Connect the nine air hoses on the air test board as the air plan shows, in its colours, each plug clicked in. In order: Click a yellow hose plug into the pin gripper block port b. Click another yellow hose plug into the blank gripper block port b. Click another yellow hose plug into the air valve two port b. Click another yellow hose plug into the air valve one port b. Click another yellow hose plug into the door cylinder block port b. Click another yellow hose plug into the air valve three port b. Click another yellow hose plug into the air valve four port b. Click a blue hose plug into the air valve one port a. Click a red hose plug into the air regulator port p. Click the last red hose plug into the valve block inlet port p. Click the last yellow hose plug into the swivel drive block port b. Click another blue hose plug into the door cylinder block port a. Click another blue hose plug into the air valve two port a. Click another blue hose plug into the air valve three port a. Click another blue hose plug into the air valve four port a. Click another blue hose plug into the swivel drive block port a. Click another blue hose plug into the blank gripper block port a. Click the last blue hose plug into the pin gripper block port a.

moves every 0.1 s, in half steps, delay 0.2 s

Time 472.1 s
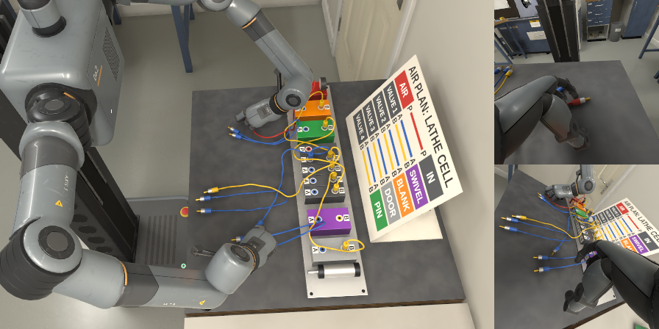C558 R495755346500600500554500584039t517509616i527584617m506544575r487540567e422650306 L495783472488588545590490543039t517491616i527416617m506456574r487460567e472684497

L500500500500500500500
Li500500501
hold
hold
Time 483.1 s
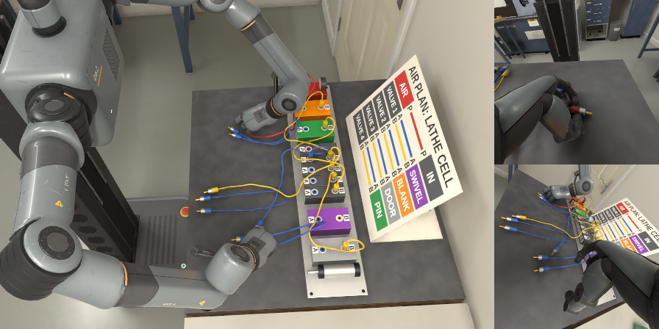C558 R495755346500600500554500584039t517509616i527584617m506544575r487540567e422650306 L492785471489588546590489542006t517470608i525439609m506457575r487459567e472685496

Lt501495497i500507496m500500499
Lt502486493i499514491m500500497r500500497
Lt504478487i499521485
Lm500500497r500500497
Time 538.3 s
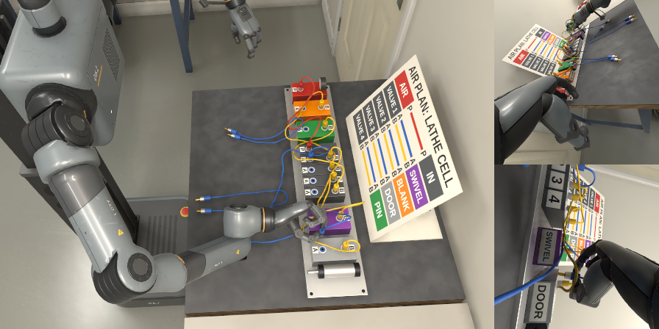C558 R539764361578539451561467572001t516532608i525554610m506545563r486543556e436700316 L489755521500600501440500580039t517492616i527415617m506456575r487460566e411651555

R501498468
R499498482
R500500494
R500502498
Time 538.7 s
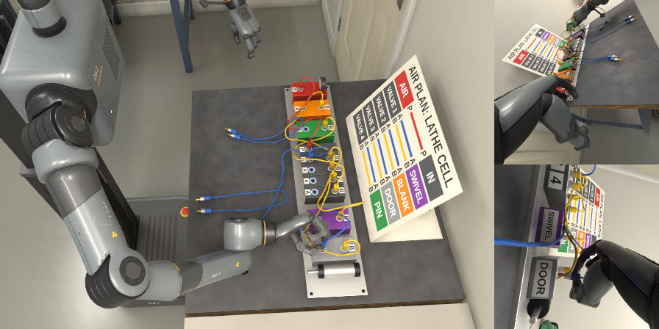C558 R539764354578539451561467572001t516532608i525554610m506545563r486543556e434697314 L489755521500600501440500580039t517492616i527415617m506456575r487460566e411651555

R500502500
R500506500
R500510500
R498510500
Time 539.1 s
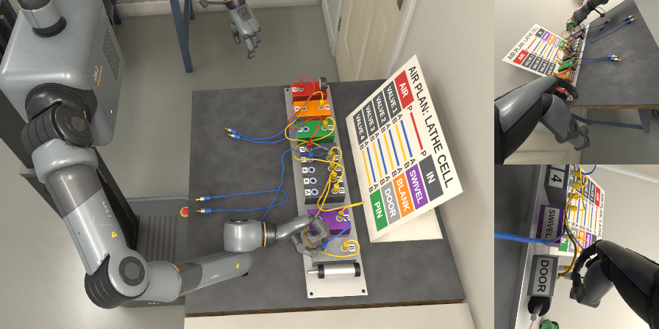C558 R539764354578539451561467572001t516532608i525554610m506545563r486543556e434698314 L489755521500600501440500580039t517492616i527415617m506456575r487460566e411651555

R498512500t504514494i499486490
Rt505516493i499484489
Rt506518491i499482486
Rt507520490i499480485
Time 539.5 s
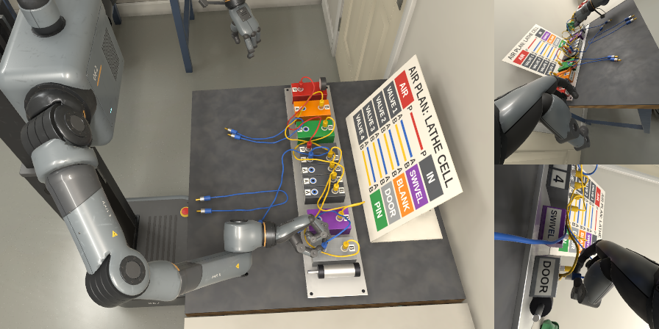C558 R539765354578539451561467572000t514533607i525554610m506545563r486543556e435698315 L489755521500600501440500580039t517492616i527415617m506456575r487460566e411651555

Rt507522488i498478482
Rt507523487i498477481
hold
R500502500t508523487
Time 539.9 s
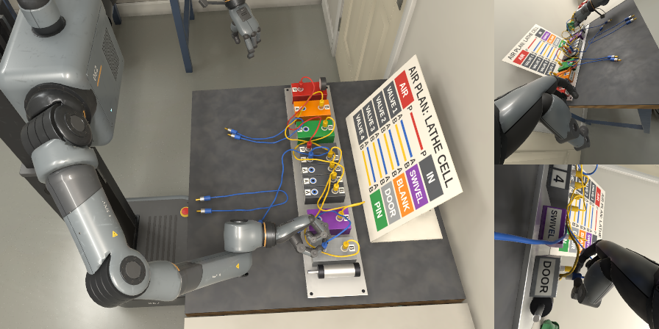C558 R539765355578539451561467572000t514533607i525554610m506545563r486543556e435698315 L489755521500600501440500580039t517492616i527415617m506456575r487460566e411651555

R500492500
R500478500
R500464502t507521489i498479484e500476490
R496452508502500498500t507516492i499483487m500501499r500501499
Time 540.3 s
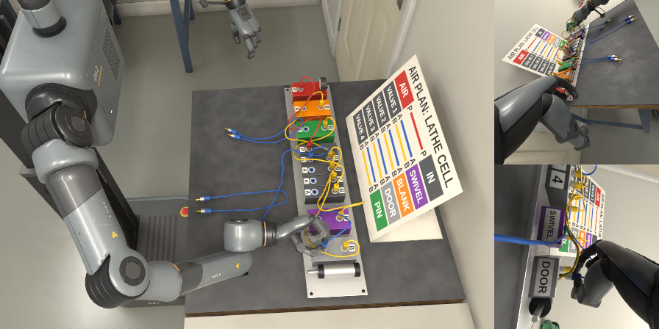C558 R539763354578540451561467572000t514533608i525554610m506545563r486543556e434697314 L489755521500600501440500580039t517492616i527415617m506456575r487460566e411651555

R486454510506502498500t506512494i499487490
R468474515508502500500t506512495i499487491
R457490517508502500500
R455500518506504498500
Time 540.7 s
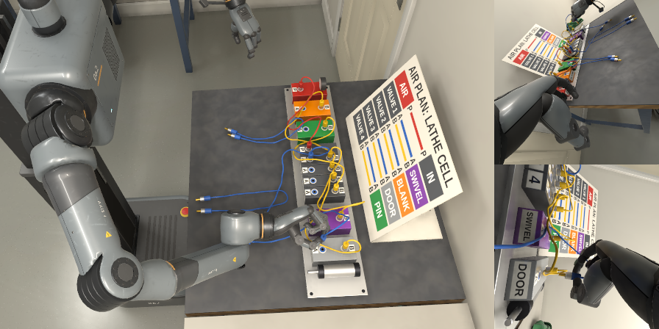C558 R536755357578541452562464570001t516532608i525554610m506546562r486544556e432692311 L489755521500600501440500580039t517492616i527415617m506456575r487460566e411651555

R459504517506502498500
R466506515506502500500m500499501r500499501
R478504509504502500500
R488502504
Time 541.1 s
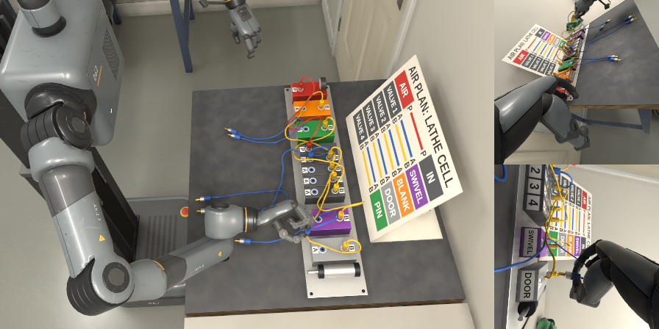C558 R527755361577543453563460567001t516532608i524554610m506546562r486543556e429693310 L489755521500600501440500580039t517492616i527415617m506456575r487460566e411651555

hold
hold
R498506506498498500500
R494512514494498500500
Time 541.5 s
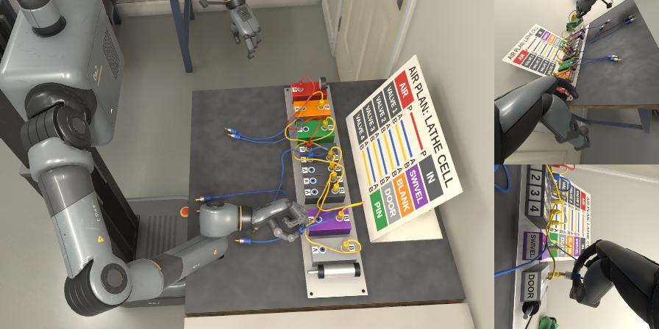C558 R526756361577543453563460567001t516532608i524554610m506545563r486543556e428693310 L489755521500600501440500580039t517492616i527415617m506456575r487460566e411651555

R491522518490496500500e510514510
R493532518490496500500e512518512
R496534514490496500500
R500530506490496502500
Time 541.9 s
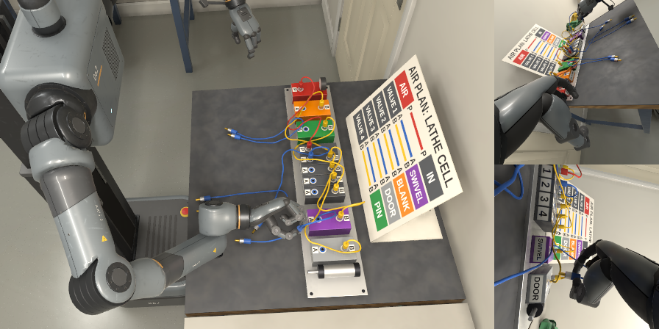C558 R524760365578540453561464570001t516532608i524554610m506545563r486543556e430696311 L489755521500600501440500580039t517492616i527415617m506456575r487460566e411651555

R510518498
R522506489
R528500485
R527500483t503513494
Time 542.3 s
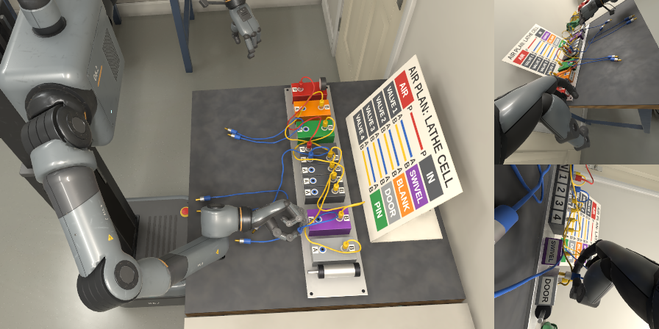C558 R526764364579539452560468573001t516532608i524554610m506545563r486543556e431699313 L489755521500600501440500580039t517492616i527415617m506456575r487460566e411651555

R527500481
R525500481
R517498483
R512498490
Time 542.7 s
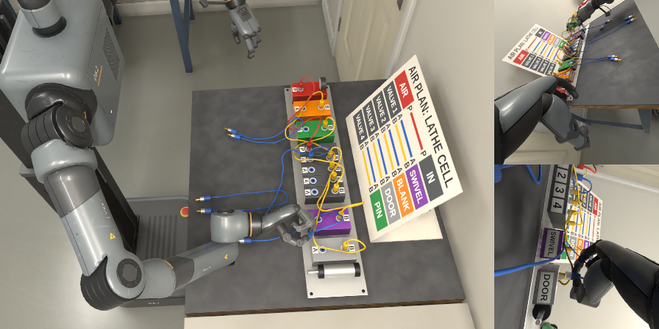C558 R532764360579539452560468573001t516532608i524554610m506545563r486543556e433698314 L489755521500600501440500580039t517492616i527415617m506456575r487460566e411651555

hold
hold
hold
R508498496
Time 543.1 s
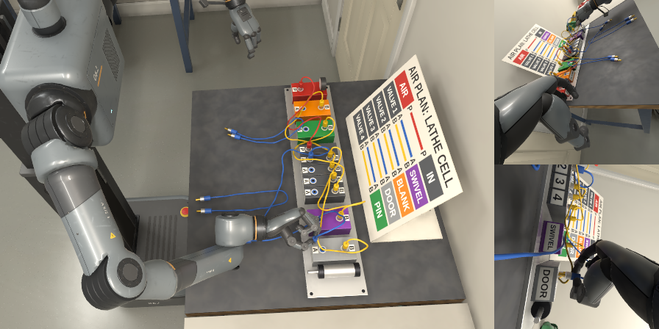C558 R534764359579539452560468573001t516532608i524554610m506545563r486543556e433698313 L489755521500600501440500580039t517492616i527415617m506456575r487460566e411651555

R514498490
R518498487
R520500485
R520500487
R516500489
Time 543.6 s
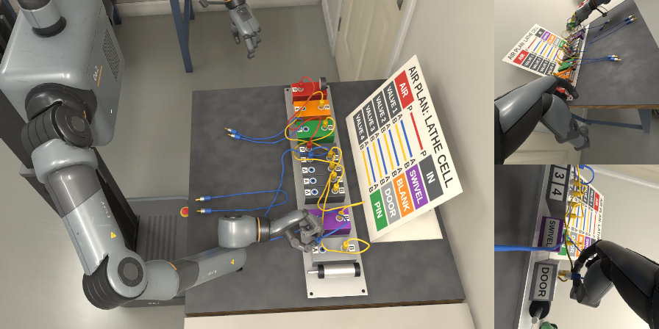C558 R537764357579539452560468573001t516532608i524554610m506545563r486543556e434697314 L489755521500600501440500580039t517492616i527415617m506456575r487460566e411651555

R510500494
hold
R502500498
hold
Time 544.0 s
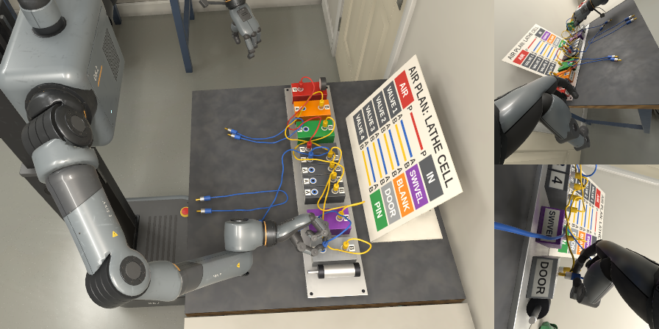C558 R540764355579539452560468573001t516532608i524554610m506545563r486543556e435697314 L489755521500600501440500580039t517492616i527415617m506456575r487460566e411651555

R500500500
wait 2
R498500500
R496502500
R496504500
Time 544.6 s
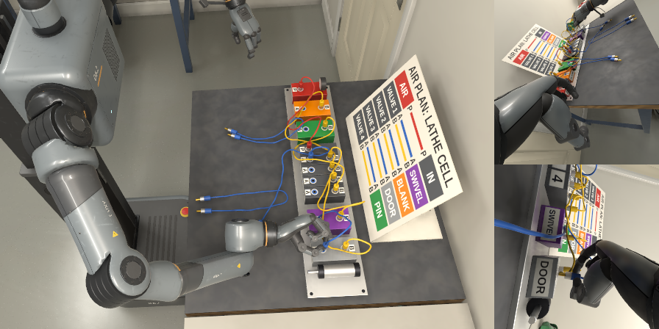C558 R540764355579539452560468573001t516532608i524554610m506545563r486543556e435697314 L489755521500600501440500580039t517492616i527415617m506456575r487460566e411651555

R498508500
R500510500
R500508502
Rt504514494i499486491
